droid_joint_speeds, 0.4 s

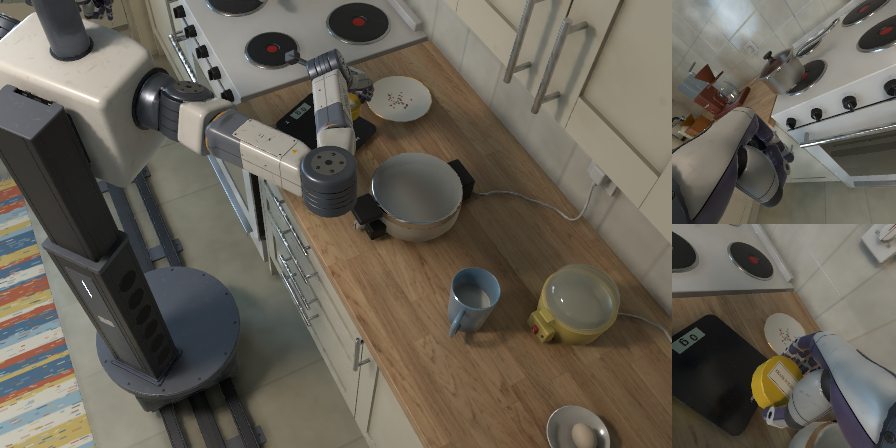R joints 66 104 -70 133 -114 55 -135, 405 -413 158, 0 0 -100, 100 -10 0, 64, tips 15 8 125, 21 87 125, 4 87 126, -12 81 122, -27 83 109. L joints 26 94 -46 130 39 -30 53, 467 333 108, 25 -7 -97, -93 25 -26, 0, tips 21 -44 80, 17 -48 125, 6 -43 74, -10 -40 66, -22 -38 60. Torso joints 764. Base. Camera -638 -867 1291, 52 24 -82, 43 -90 1

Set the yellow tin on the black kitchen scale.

[-0.22, -0.44, -0.20, -0.03, -0.70, 0.03, 0.60, 0.49, 0.000, 0.000, 0.000, 0.000, 0.000, 0.000, 0.000, 0.000, 0.000, 0.000, 0.000, 0.000, 0.000, 0.000, 0.000, 0.00, 0.01, 0.00, 0.00, -0.01, 0.01, 0.01, 1.00, 0.000, 0.000, 0.000, 0.000, 0.000, 0.000, 0.000, 0.000, 0.000, 0.000, 0.000, 0.000, 0.000, 0.000, 0.000, 0.000, 0.000, 0.000, 0.000]
